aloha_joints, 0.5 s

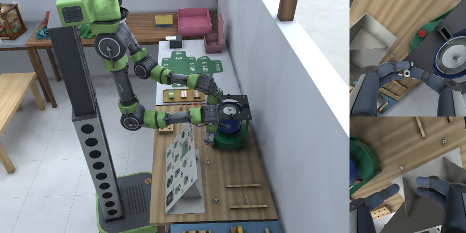R joints 20 -1 103 38 -89 109, 474 -288 229, 0 0 -100, -57 -82 0, 30, tips 0 -24 130, 12 23 131, -12 23 131. L joints -45 27 71 -37 -82 -113, 534 -140 266, -1 1 -100, 93 37 0, 5, tips 0 13 129, 12 -5 129, -12 -14 131. Torso joints 837. Base. Camera 80 -1319 1327, 15 74 -65, 97 -23 -4
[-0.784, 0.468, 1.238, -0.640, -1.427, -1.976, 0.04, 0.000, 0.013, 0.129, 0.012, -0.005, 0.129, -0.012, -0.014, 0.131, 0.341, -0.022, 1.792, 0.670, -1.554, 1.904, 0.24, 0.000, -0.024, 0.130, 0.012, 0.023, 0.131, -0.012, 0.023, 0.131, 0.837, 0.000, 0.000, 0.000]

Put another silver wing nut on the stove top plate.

[-0.763, 0.458, 1.192, -0.645, -1.366, -1.945, 0.00, 0.000, 0.010, 0.128, 0.012, -0.005, 0.129, -0.012, -0.009, 0.129, 0.342, -0.022, 1.791, 0.671, -1.554, 1.904, 0.24, 0.000, -0.024, 0.130, 0.012, 0.023, 0.131, -0.012, 0.023, 0.131, 0.837, 0.000, 0.000, 0.000]
